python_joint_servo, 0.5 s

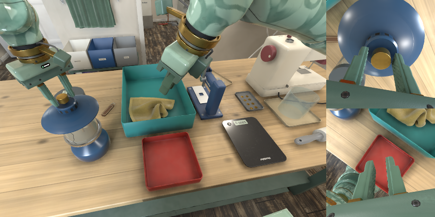R joints 103 42 -73 124 -120 106 7, 401 -101 333, 28 27 -92, 69 -73 0, 18. L joints 122 31 -116 89 143 -96 121, 506 176 269, 0 0 -100, -66 75 0, 38. Torso joints 395. Base. Head -14 46. Camera 126 -20 553, 67 -17 -72, -25 -97 0
right.servo_j([1.799, 0.733, -1.266, 2.172, -2.098, 1.858, 0.123])
right.gripper.move(0.018)
left.servo_j([2.130, 0.543, -2.021, 1.556, 2.492, -1.681, 2.111])
left.gripper.move(0.038)
torso.move(0.395)
base.move(0.000, 0.000, 0.000)
head.move(-0.249, 0.800)

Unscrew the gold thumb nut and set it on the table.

left.servo_j([1.961, 0.587, -1.769, 1.553, 2.434, -1.891, 1.177])
base.move(0.000, 0.000, 0.001)
